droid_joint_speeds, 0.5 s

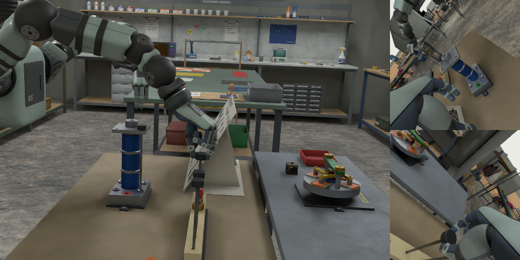R joints 131 32 27 74 37 -13 -32, 647 -355 233, 0 0 -100, 98 -21 0, 10, tips 13 24 105, 13 56 105, 6 37 53, -8 34 48. L joints 145 57 46 121 39 -32 -89, 413 173 251, 0 0 -100, -26 97 0, 52, tips 12 -7 105, 20 -71 105, 5 -71 105, -9 -34 55. Torso joints 709. Base. Camera 677 -1355 502, -4 98 -21, 100 5 4

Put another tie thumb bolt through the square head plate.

[0.28, 0.02, -0.07, -0.11, -0.17, -0.59, -0.58, 1.00, 0.000, 0.000, 0.000, 0.000, 0.000, 0.000, 0.000, 0.000, 0.000, -0.002, 0.002, 0.000, 0.00, 0.00, 0.00, 0.00, 0.00, 0.00, 0.00, 0.35, 0.000, 0.000, 0.000, 0.000, 0.000, 0.000, 0.000, 0.000, 0.000, 0.000, 0.000, 0.000, 0.000, 0.000, 0.000, 0.000]
